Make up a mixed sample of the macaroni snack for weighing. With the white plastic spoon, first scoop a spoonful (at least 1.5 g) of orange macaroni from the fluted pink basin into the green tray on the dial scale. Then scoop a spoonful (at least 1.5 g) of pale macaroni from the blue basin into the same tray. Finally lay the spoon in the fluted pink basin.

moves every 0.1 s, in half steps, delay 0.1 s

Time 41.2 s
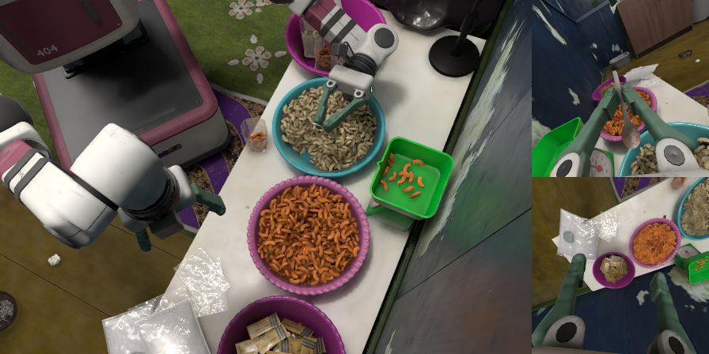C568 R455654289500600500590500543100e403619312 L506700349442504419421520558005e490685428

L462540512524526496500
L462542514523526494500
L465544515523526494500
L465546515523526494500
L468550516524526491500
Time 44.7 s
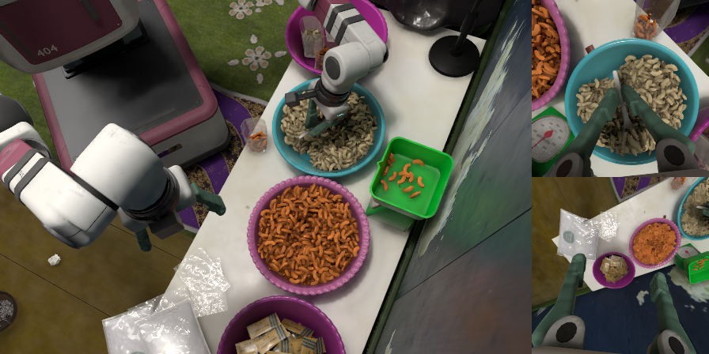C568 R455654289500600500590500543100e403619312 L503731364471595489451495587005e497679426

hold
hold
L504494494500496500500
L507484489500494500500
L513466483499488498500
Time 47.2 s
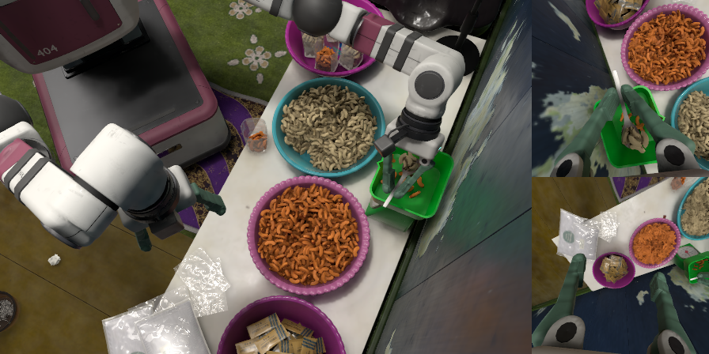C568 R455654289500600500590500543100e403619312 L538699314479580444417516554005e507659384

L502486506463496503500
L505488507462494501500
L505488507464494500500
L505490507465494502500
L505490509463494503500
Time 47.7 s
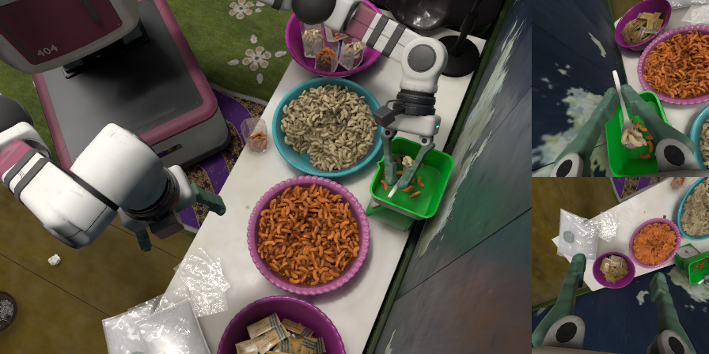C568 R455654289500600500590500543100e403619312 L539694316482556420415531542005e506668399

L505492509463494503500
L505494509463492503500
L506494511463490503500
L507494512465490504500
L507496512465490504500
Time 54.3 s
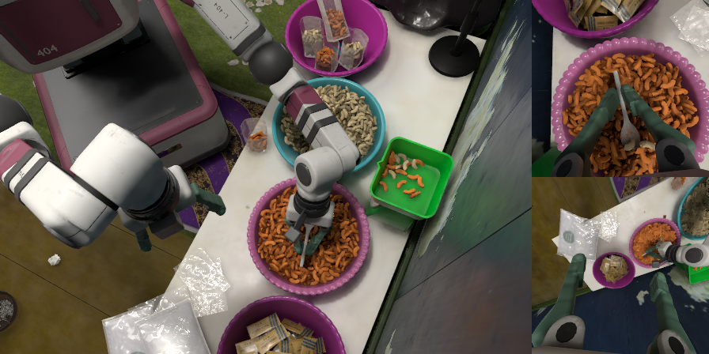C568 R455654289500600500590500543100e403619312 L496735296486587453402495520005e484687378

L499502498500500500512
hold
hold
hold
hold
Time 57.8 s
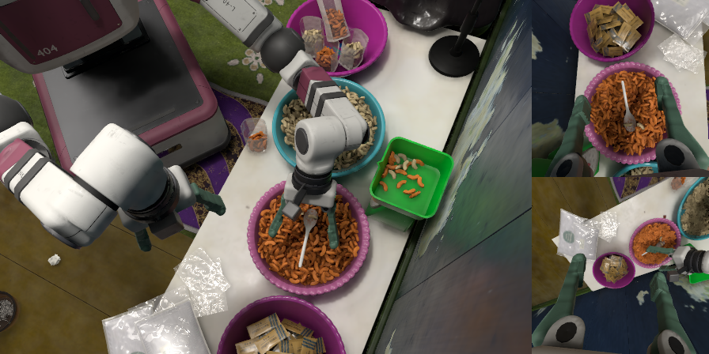C568 R455654289500600500590500543100e403619312 L497712297485582445402496520100e490684383

done
